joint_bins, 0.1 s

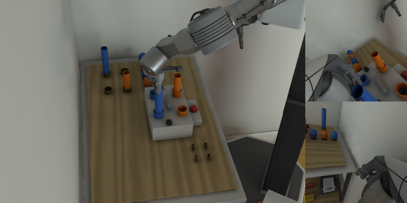R joints -42 19 -27 131 -4 -44 35, 275 -204 900, 5 33 -94, 99 -11 1, 104, tips 9 -10 133, 25 112 135, 7 113 135, -11 113 131. L joints 50 97 -89 127 106 -19 -42, 412 385 1037, -5 -3 -100, -48 88 0, 27, tips 15 -28 134, 27 -72 136, 7 -70 135, -11 -47 60. Torso joints 938. Base. Camera -49 1509 2079, 29 -68 -68, -92 -39 -1

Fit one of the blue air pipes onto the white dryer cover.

128 128 128 128 128 128 128 255 128 128 128 128 128 128 128 128 128 128 128 128 131 132 131 132 129 124 131 107 128 130 128 127 125 127 128 124 128 128 128 130 128 128 128 128
